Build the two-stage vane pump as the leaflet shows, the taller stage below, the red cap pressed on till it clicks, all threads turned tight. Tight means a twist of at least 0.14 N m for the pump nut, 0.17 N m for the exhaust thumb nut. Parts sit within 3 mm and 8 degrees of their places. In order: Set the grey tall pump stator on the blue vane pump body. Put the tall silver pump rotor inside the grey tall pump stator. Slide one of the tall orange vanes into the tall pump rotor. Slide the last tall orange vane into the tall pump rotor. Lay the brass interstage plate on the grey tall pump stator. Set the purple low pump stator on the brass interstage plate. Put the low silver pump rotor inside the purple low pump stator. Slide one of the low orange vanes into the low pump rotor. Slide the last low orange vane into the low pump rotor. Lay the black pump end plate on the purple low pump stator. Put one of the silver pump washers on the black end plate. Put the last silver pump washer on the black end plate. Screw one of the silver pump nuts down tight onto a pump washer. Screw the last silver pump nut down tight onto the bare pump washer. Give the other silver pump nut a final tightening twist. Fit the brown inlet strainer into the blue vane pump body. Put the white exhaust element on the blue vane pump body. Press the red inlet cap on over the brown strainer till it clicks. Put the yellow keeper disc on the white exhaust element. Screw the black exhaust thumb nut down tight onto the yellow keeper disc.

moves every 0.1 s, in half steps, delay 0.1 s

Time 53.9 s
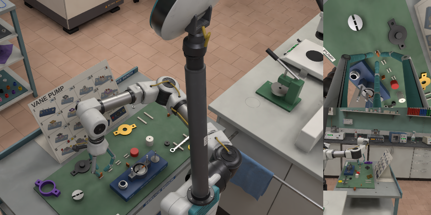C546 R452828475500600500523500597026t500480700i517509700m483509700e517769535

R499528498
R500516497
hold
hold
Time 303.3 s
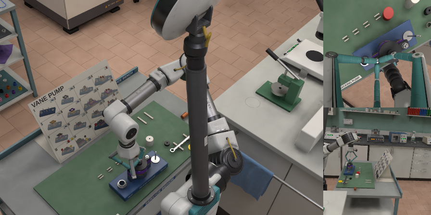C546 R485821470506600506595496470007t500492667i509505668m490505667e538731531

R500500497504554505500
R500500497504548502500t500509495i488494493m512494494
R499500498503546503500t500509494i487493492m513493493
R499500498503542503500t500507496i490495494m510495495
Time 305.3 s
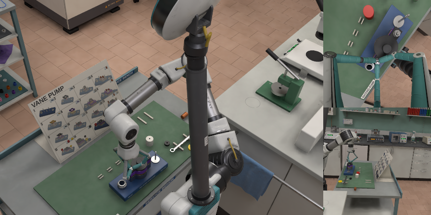C546 R485822470506600506576499435009t500491666i510506667m490506667e539726528

R500498497500502500500t500510495i483490490m516490488
R500498497501506502500t500511495i482489488m519489486
R500500497503512500500t500513493i480488486m521489484
R500500497503520500500i479487485m522488483
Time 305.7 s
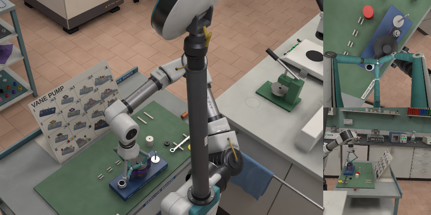C546 R485822470506600506575500433007t500493664i509506667m490505667e540726528

R500500497503524500500
R500500497501526502500m523489483
R500500497501526502500
R500500497501528502500
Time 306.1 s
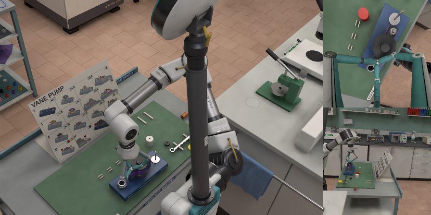C546 R485822470506600506566501424007t500493664i509506667m490505667e540725527

R500500497501528502500
R500500497501528502500
R500500497503528503500t500512494i478488484m523489482
R500500497503528503500
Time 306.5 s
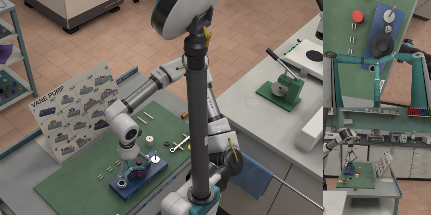C546 R485822470506600506553502415007t500493664i509506667m490505667e540724526

R500500497501528502500
R500500497501528502500
R500500497503528500500e503488492
R500500497504528502500
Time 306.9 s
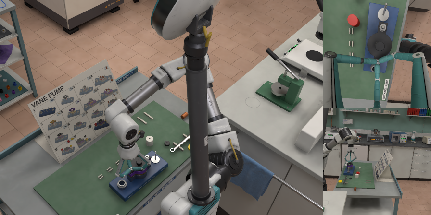C546 R485822470506600506540503408007t500493664i510506667m490506667e541722525

R500500497503528500500t500512495m524489481
R500500497501528502500
R500500497501528502500
R500500497503528503500
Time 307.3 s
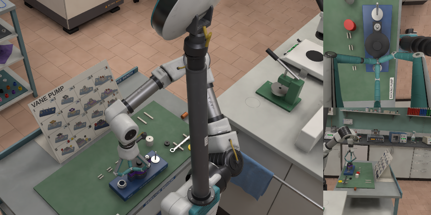C546 R485822470506600506526504403008t500492665i510505667m491506667e541720523

R500500497503528503500
R500500497501528502500
R502500499501528502500
R502500499501528502500i475490482m522488482
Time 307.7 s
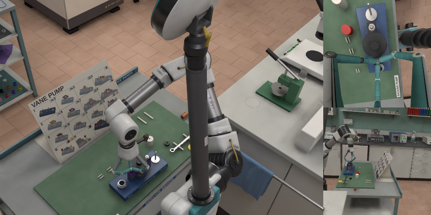C546 R485822470506600506511506401008t500492665i511505667m492507666e542718522

R502502499501528502500
R502502499501526502500
R502500499501520502500
Rt500512494i474492482m521487483
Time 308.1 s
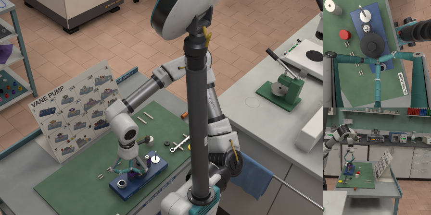C546 R485822470506600506497506400009t500492666i512504667m492508666e542717521

hold
hold
hold
Rt500509496i480493487m516489488
Rt500503499i492498497m506496497
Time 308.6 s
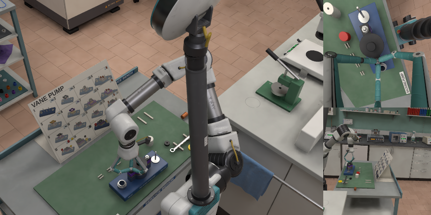C546 R485822470506600506494507400009t500492666i512504667m492508666e542716520

Rt500499500i500500501m500500501
Ri501501500m499501500
R500502497t500498500i502501500m498501500
Rt500497500i502502500m498501500
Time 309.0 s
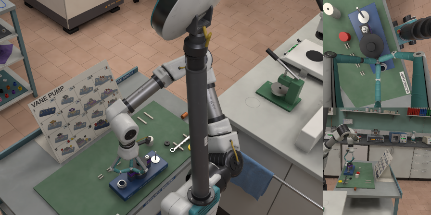C546 R485822470506600506493507400010t500491665i512505668m491508667e542716520

Rt500497500
Ri501500500
R500498497500498500500t500499501
R500490497500490500500
R500482497499482498500
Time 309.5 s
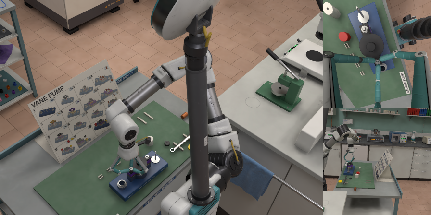C546 R485822470506600506493507400015t500488666i514505668m490509667e542716520

R500484497499484498500i499501500
Rt500499500m499499500
Rt500498501i499501500m498499501
Rm498499501
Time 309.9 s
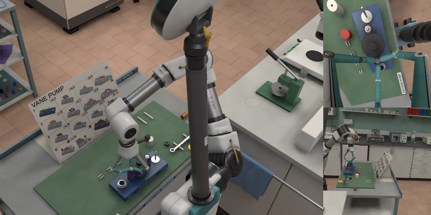C546 R485820470506600506501506400015t500487666i514506668m489509667e543717521

Ri499501500
hold
R500502497500480500500e498506504
R500510497497446497500
R502514496496434495500t500505500i495497500m504497500
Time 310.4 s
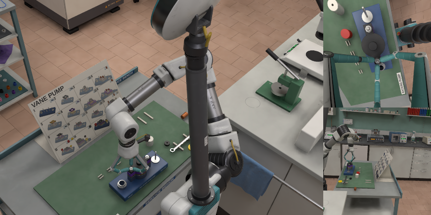C546 R485820470506600506504506400017t500486667i513507668m488508668e543717521

R500510497497448497500
R500504497t500505500i495497500m504497500
Rt500503498i496497497m504498498
Rt500509493i487492491m512493492
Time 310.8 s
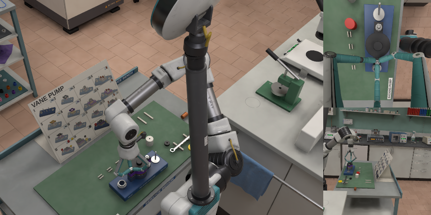C546 R485822470506600506533504406010t500489668i509506669m490506668e541721524

Rt500516488i481488485m520489485
R500500497500502500500t500516489i478487483m522488483
R500500497500504500500i478487484m522488484
R500500497500508500500
